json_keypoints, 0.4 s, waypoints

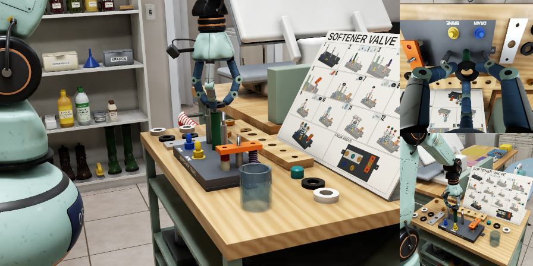R 384 93 137, 0 0 -100, 39 92 0, 36, tips 0 -26 146, 23 13 146, -23 13 146. Base. Camera 174 -890 340, 16 95 -26, 98 -19 -5
{"arm": {"points": [383.9, 93.4, 257.5, 372.6, 67.5, 137.5, 394.8, 119.3, 137.5], "thumb": [0.0, -26.0, 145.8], "index": [22.7, 13.4, 145.8], "middle": [-22.8, 12.9, 145.7]}, "base": [0.0, 0.0, 0.000]}

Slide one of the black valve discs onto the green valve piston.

{"arm": {"points": [381.5, 90.3, 220.6, 373.6, 73.1, 100.3, 389.9, 111.2, 100.9], "thumb": [0.0, -16.1, 142.1], "index": [10.0, 6.2, 140.8], "middle": [-10.9, 6.8, 140.7]}, "base": [-0.2, 0.0, 0.000]}
